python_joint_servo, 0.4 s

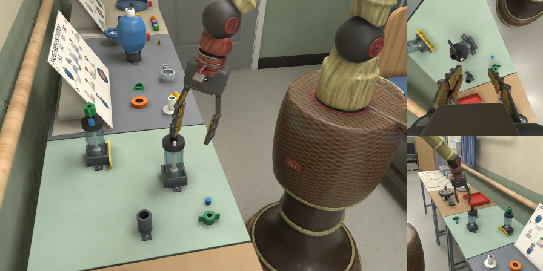R joints 8 -5 36 104 -1 31 135, 540 -75 212, 22 -4 -98, -59 79 -16, 67. Torso joints 188. Camera 976 507 759, -50 -62 -61, -79 61 4
arm.servo_j([0.144, -0.085, 0.633, 1.820, -0.013, 0.549, 2.356])
arm.gripper.move(0.067)
torso.move(0.188)

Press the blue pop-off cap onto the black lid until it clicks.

arm.servo_j([0.030, -0.023, 0.721, 1.838, -0.008, 0.382, 2.290])
